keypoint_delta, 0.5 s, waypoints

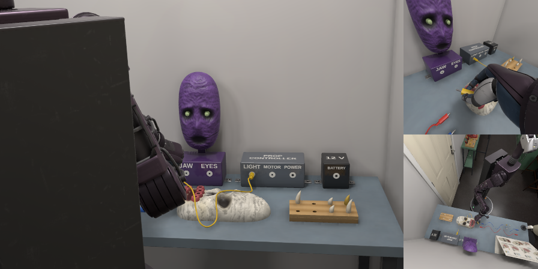R -111 461 1274, -17 85 50, 95 1 31, 3, tips 13 27 105, 13 47 105, 6 38 54, -9 36 47, -18 35 43. Base. Camera 1390, -1 28 96, 100 5 0

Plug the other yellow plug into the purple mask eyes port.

R555525577564503510557502490t501509498i501491497m500500500r500500500l501499501
